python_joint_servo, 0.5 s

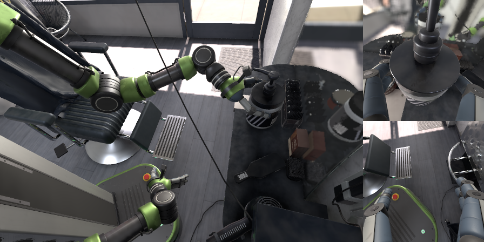R joints -14 -22 88 58 -75 19, 303 -19 547, 40 50 -77, 76 -65 -2, 126, tips 0 -75 146, 12 74 147, -12 74 147. L joints -11 17 85 66 -73 37, 688 -43 845, 74 -52 -42, -57 -82 0, 93, tips 0 56 145, 12 -53 147, -12 -54 147. Torso joints 510. Camera 352 -323 1334, 11 56 -82, 92 -38 -14
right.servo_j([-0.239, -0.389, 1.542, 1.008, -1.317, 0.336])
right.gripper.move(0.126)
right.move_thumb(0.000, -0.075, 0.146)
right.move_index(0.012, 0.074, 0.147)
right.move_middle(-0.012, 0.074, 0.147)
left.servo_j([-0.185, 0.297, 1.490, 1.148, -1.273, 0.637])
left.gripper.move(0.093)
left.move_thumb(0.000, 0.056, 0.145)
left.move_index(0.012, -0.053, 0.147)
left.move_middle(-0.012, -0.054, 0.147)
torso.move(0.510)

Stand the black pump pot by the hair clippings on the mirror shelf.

right.servo_j([-0.239, -0.388, 1.540, 1.008, -1.318, 0.335])
left.servo_j([-0.184, 0.295, 1.446, 1.161, -1.259, 0.593])
left.gripper.move(0.078)
left.move_thumb(0.000, 0.027, 0.144)
left.move_index(0.012, -0.028, 0.145)
left.move_middle(-0.012, -0.031, 0.147)
